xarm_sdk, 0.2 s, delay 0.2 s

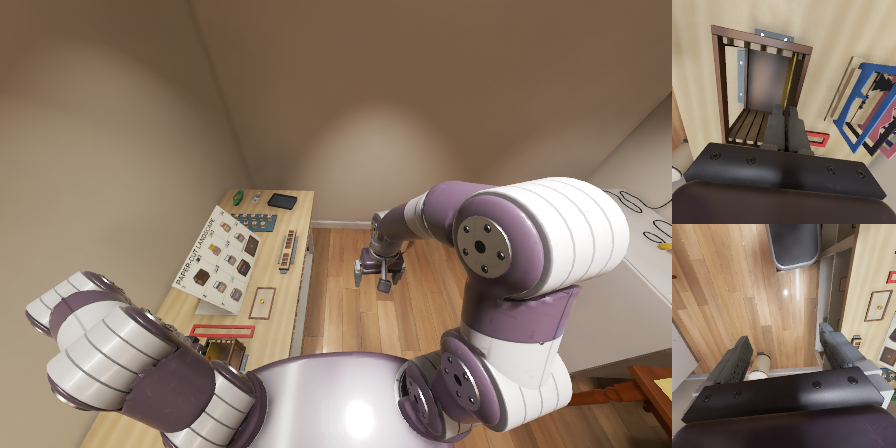R 322 -134 426, 0 0 -100, 0 100 0, 94. L 216 433 140, -2 0 -100, 10 100 -1, 8. Base. Camera 21 -3 990, 68 -4 -73, -6 -100 0
right.set_servo_cartesian([322.3, -134.3, 426.4, -179.9, -0.1, -180.0])
right.set_gripper_position(850)
left.set_servo_cartesian([215.8, 432.7, 139.6, -179.7, -0.9, 174.5])
left.set_gripper_position(70)
base.move(0.0, 0.0, 0.0)

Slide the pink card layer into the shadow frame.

right.set_servo_cartesian([322.3, -134.4, 426.4, -180.0, -0.1, -180.0])
left.set_servo_cartesian([215.8, 439.6, 157.7, -179.8, -0.8, 174.5])
left.set_gripper_position(80)
base.move(0.0, 0.1, 0.0)
